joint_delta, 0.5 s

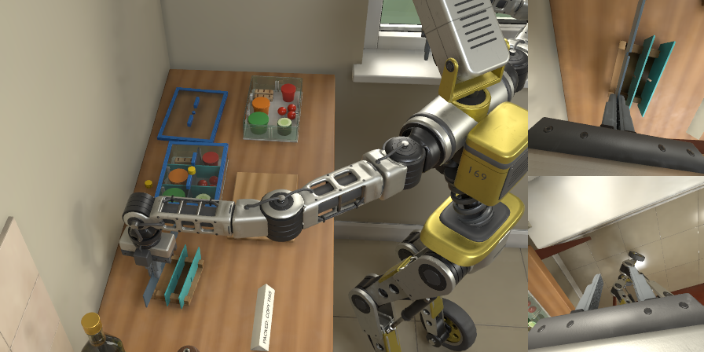R joints 88 83 -67 132 -76 105 108, 294 -312 171, 0 0 -100, -84 -55 0, 48. L joints 90 77 -91 41 91 -89 -96, 358 693 81, 0 -1 -100, -86 -51 0, 2. Torso joints 401. Base. Camera -454 1140 1305, 49 -49 -72, -72 -70 -2

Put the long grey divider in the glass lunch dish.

L545540546764465420731498 B500500500
